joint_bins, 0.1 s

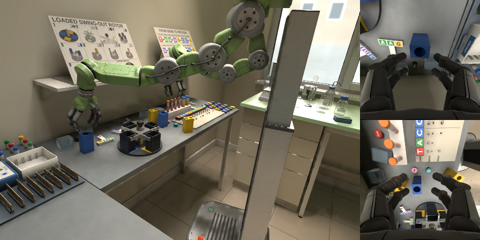R joints -8 -21 68 67 62 -150 -95, 463 -145 186, 0 0 -100, -97 25 0, 52, tips 19 -33 146, 18 34 147, -18 33 146, -18 -33 146. L joints 20 37 21 35 39 -97 -99, 680 370 130, 24 -8 -97, 31 95 0, 56, tips 18 36 147, 18 -36 147, -18 -36 146, -18 35 146. Torso joints 807. Base. Camera -13 1083 527, 31 -88 -35, -93 -35 7

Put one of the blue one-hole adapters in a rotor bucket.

128 129 126 129 127 130 127 105 128 128 128 128 128 128 128 128 128 128 128 128 128 132 125 120 124 137 124 125 128 130 128 128 126 128 128 126 128 128 130 128 130 128 128 128
